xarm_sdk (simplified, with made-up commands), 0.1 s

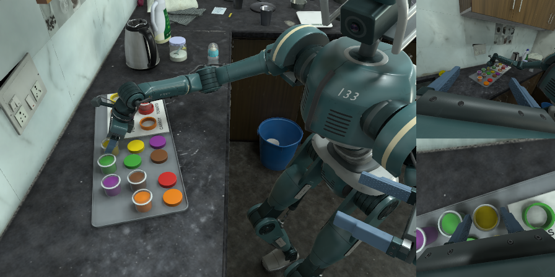R 647 -358 908, 46 -14 -88, -29 -96 0, 64. L 346 316 1240, 47 -88 -7, -88 -45 -16, 110. Base. Camera 682 512 1652, -30 -68 -67, -91 42 -1
right.set_servo_cartesian([647.4, -358.2, 907.8, -179.9, -28.5, -17.0])
right.set_gripper_position(496)
left.set_servo_cartesian([346.0, 316.2, 1239.9, -113.1, -79.8, -129.3])
left.set_gripper_position(850)
base.move(0.0, 0.0, 0.0)

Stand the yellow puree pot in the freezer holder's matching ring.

right.set_servo_cartesian([646.6, -359.0, 907.7, -179.9, -28.5, -17.0])
right.set_gripper_position(473)
base.move(-0.1, 0.0, 0.0)
